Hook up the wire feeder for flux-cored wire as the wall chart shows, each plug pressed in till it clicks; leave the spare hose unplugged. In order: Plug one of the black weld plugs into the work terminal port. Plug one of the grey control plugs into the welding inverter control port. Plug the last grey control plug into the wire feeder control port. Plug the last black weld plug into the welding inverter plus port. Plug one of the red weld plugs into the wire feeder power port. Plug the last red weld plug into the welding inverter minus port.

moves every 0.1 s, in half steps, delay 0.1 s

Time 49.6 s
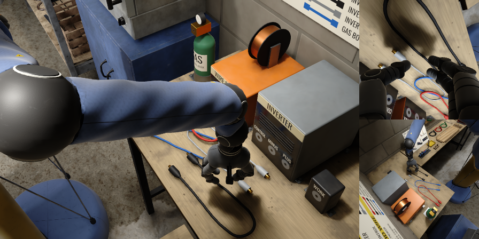C548 R519728398499599516400498502036t500470677i515529678m485528678e448577330

R399498545500444504500e503492505
R400498542500444504500
R406506541500446504500
R414514539500450504500
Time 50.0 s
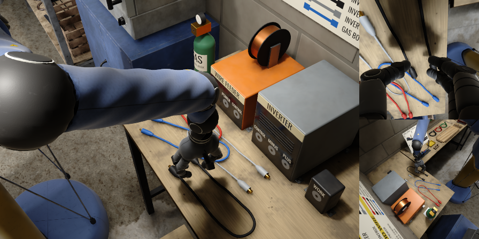C548 R498729407491599513408496461036t500470677i515529678m485528678e449575332

R442524527502460503500
R469530514501472502500
R487520505
hold
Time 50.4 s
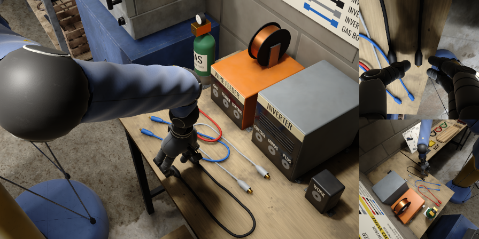C548 R487734412486599510421495439036t500470677i515529678m485528678e454577334

R497496499500500500500
R497496499
R498500501t500501500
R498510501t500504499i500497500m500498500
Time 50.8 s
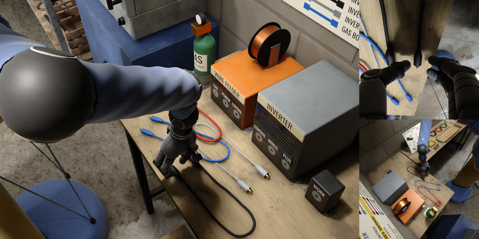C548 R487734411486598510421495439036t500470677i515529678m485528678e454577334

R497524502t500502500i500498500
R497536502t500504499i500497499m500497499e521530504
R497542502500502500500t500499500i500499500m500499500
R497536502t500499500
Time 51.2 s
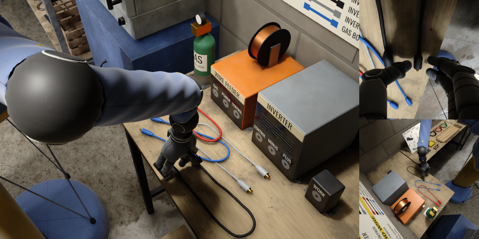C548 R487741412486598510421495439030t500473676i515526678m485526677e457582335

R497530502
R496520500
R495514499
Rt500499501i500501500
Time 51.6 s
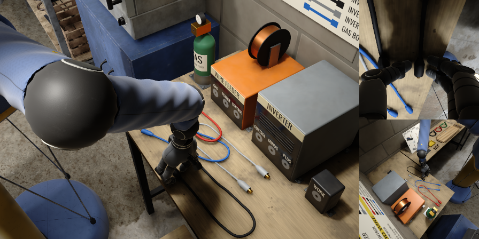C548 R487746412486599510421495439031t500473676i515526678m485526678e459584336

Rt500500501i500499500m500499500
R497514499t500503500i500497500m500497500
Rt500507498i500494499m500494498
hold
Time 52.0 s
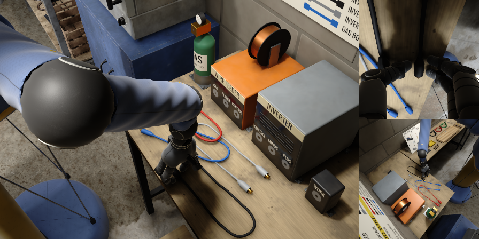C548 R487746412487599511421496439030t500473675i515526677m485525678e459584336

R497506499
R498498501t500502500m500499500
Rt500497502i500500501m500502501
hold
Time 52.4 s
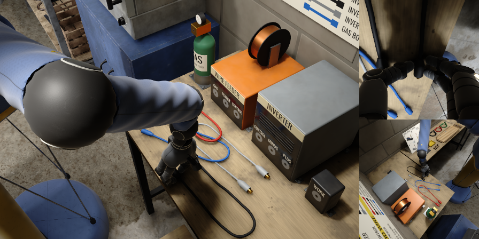C548 R487746412486599510420495440021t500478674i515522676m485522676e459584336

Rt500496502i500503502
R497498502m500503501
Rt500498501i500500501m500500501
Rt500505499i500495499m500494499
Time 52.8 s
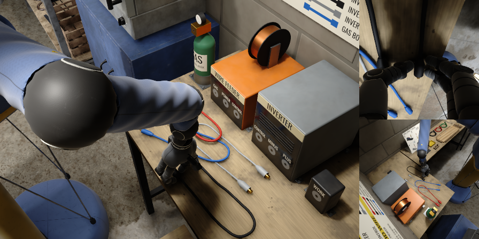C548 R487746412486599510421495439024t500477675i515523677m485523677e459584336

Rt500512496i500490497m500488496
Rt500514495i500488496m500487496
Rt500513495i500490497m500488496
Rt500512496
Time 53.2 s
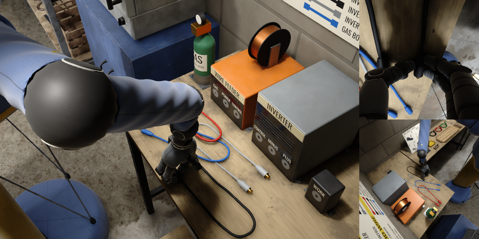C548 R487746412486598510421495439016t500480674i515518676m485520677e459584336

Rt500507498i500495499m500492498
Rm500493498
Rt500508498m500492498
Rt500507498m500493498
Rt500502499i500498499m500498499
Rt500499500i500501500m500501500
Rt500498500i500502500m500502500
Rt500497500i500503500m500503500
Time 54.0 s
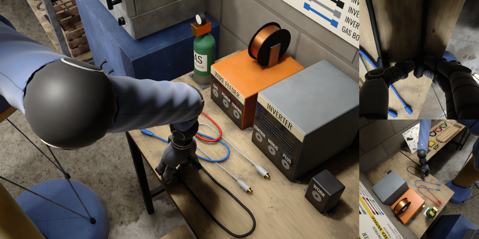C548 R487746412486598510421495439019t500479675i515519677m485521677e459584336

Rt500496500i500504500m500503500
Rt500496500m500503500
Rt500496500i500503500
Ri500502500
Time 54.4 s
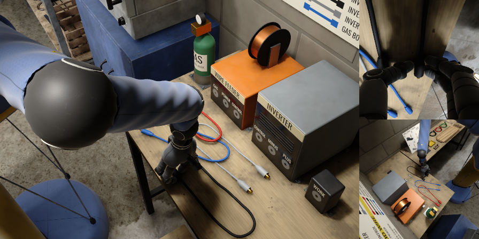C548 R487746412486598510421495439025t500476674i515523676m485525677e459584336

hold
Rt500498501
Ri500499500
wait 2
R497496499
R497496499500502500500
R495498499500504500500i500501501
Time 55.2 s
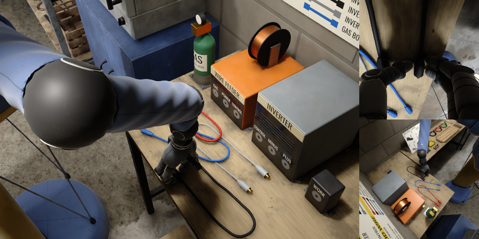C548 R487746412486598510420495440028t500474675i515523676m485525677e459583336

R495500499500504500500i500502501m500501500
hold
Rt500500501
Ri500501500
hold
Rt500501501i500498501m500497501
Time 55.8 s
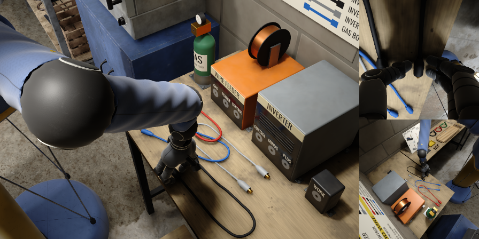C548 R486746412486598511419495441029t500473676i515525677m485526677e459583336

Rt500503501i500497501m500496501
hold
Rt500504500i500495500m500495500
Rt500505500i500495500m500494500
Rt500505500i500495500m500494500
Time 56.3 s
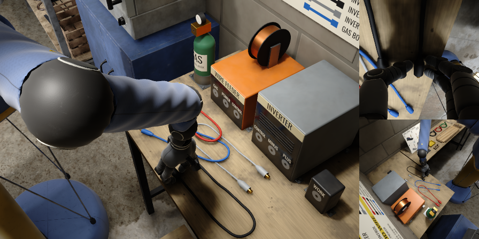C548 R486746412487598511419496441023t500476677i515521678m485521678e459583336

Rt500502500i500495500m500499500
Rt500499500i500495500
Ri500495500
Rt500505498i500498499m500494498
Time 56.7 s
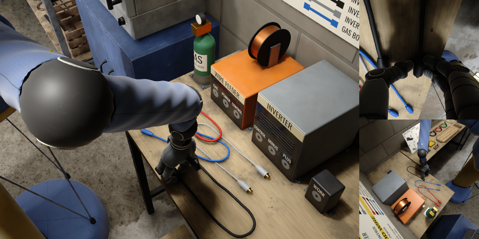C548 R486746412486598511419495441020t500476677i515517678m485520679e459583336

Rt500513496i500494497m500489497
Rt500519493i500489495m500486495
Rt500519493i500488495m500486495
hold
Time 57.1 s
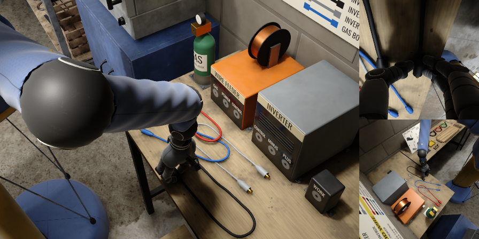C548 R486746412486598511419495441016t500479676i515516677m485518678e459583336

Rt500517493m500485494
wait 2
Rt500509497i500494498m500493498
Rt500500501i500500501m500500501
Rt500498500i500502500m500502500
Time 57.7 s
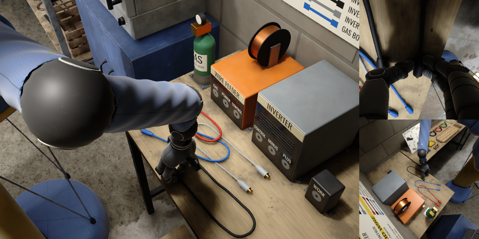C548 R486746412486598511419495441017t500479676i515517678m485519679e459583336

Rt500497500i500503500m500503500
Rt500496499i500504499m500503499
Rt500492500i500510500m500508499
Rt500491501i500511501
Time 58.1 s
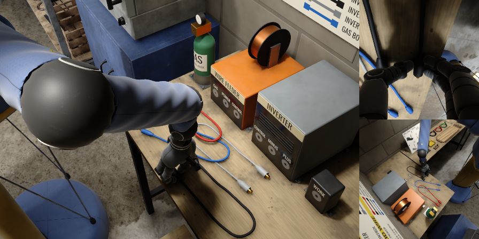C548 R486746412486598511419495441023t500476675i515520677m485523678e459583336

Rt500490501i500511501m500505500
Rt500491502i500508501
Rt500492502i500506501
Rt500498501i500501500m500499500
